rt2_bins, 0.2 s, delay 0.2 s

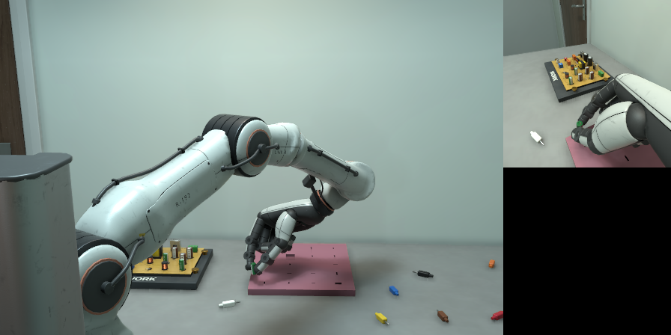R 639 -172 56, -42 39 -82, 66 75 2, 0, tips 31 53 177, 30 84 178, 8 57 91, -14 53 83, -30 54 77. Base. Camera -658 -344 593, 96 14 -23, 13 -99 -3

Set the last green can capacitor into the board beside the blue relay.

0 126 113 133 102 114 103 255 128 128 128 128 128 128 128 128 128 128 128 128 128 128 128 128 128 128
